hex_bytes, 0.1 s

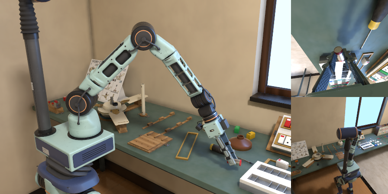R 340 627 1053, 44 87 -24, 47 0 88, 24. Base. Camera 689, -1 31 95, 100 3 0

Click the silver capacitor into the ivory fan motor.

800800800800800800E97800800800
